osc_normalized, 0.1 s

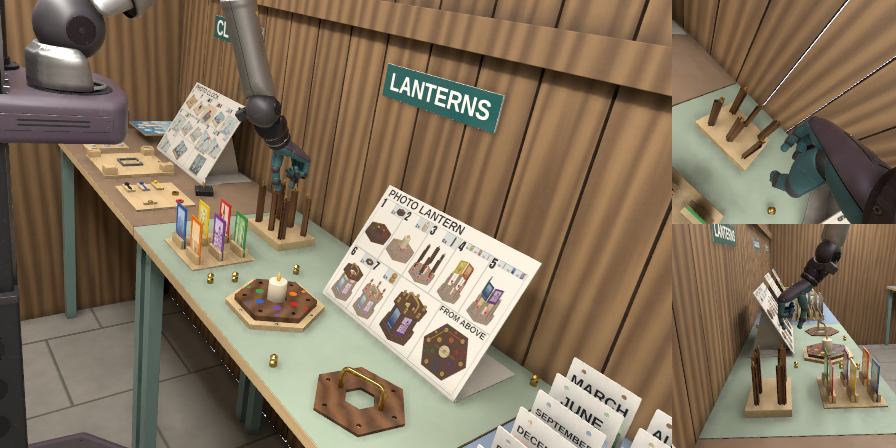R 561 87 193, 3 1 -100, 94 34 3, 19, tips 15 23 124, 15 71 126, 6 43 74, -10 40 66, -21 39 60. Base. Camera -48 -1111 646, 51 78 -37, 86 -48 16

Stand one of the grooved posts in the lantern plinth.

[0.025, 0.108, 0.057, -0.005, -0.005, 0.050, 0.59, 0.000, 0.000, 0.000, 0.000, 0.000, 0.000, 0.000, 0.000, 0.000, 0.000, 0.000, 0.000, 0.000, 0.000, 0.000, 0.000, 0.000, 0.000]
